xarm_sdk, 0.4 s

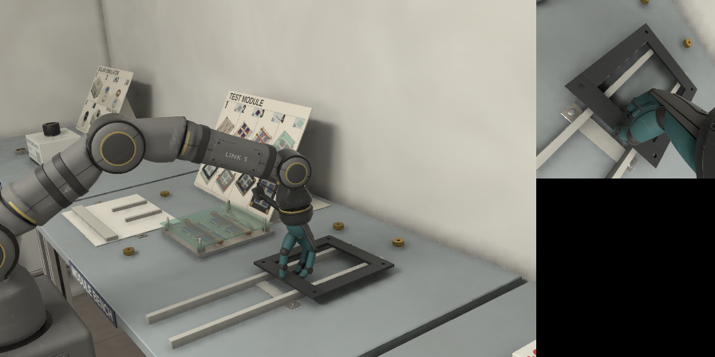R 551 -128 23, -55 0 -84, 84 -1 -55, 12, tips 13 28 103, 18 54 104, 4 52 105. Base. Camera -39 -1036 565, 50 81 -30, 83 -55 -8
arm.set_servo_cartesian([550.6, -127.9, 23.0, -146.7, 0.1, 89.5])
arm.set_gripper_position(125)
arm.move_thumb(12.9, 28.4, 103.5)
arm.move_index(17.7, 54.3, 104.4)
arm.move_middle(3.8, 51.6, 105.2)
base.move(0.0, 0.0, 0.0)

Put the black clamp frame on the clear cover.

arm.set_servo_cartesian([550.9, -127.5, 31.4, -147.0, 0.1, 89.5])
arm.set_gripper_position(0)
arm.move_thumb(15.1, 47.3, 95.6)
arm.move_index(17.0, 41.1, 100.1)
arm.move_middle(4.2, 43.8, 102.2)
base.move(0.0, -0.3, 0.0)
